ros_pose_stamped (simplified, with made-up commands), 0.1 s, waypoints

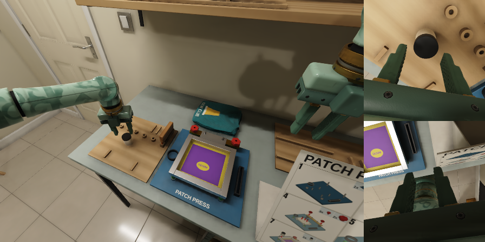R 348 -245 331, 1 0 -100, -39 -92 0, 28. L 546 255 87, 0 0 -100, 13 -99 0, 50. Base. Camera 150 2 549, 71 1 -71, 2 -100 0
right_pose: {position: {x: 0.3484, y: -0.2454, z: 0.3314}, orientation: {x: -0.980, y: 0.198, z: -0.003, w: 0.000}}
right_gripper: {position: 0.0276}
left_pose: {position: {x: 0.5464, y: 0.2550, z: 0.0868}, orientation: {x: -0.998, y: -0.067, z: -0.002, w: 0.001}}
left_gripper: {position: 0.0503}
base: {forward: 0.0000, left: 0.0000, turn_left: 0.000}

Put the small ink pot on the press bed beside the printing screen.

right_pose: {position: {x: 0.3220, y: -0.2959, z: 0.3286}, orientation: {x: -0.980, y: 0.199, z: 0.001, w: -0.003}}
left_pose: {position: {x: 0.5465, y: 0.2550, z: 0.0869}, orientation: {x: -0.998, y: -0.062, z: -0.002, w: 0.005}}
base: {forward: 0.0000, left: 0.0000, turn_left: 0.001}
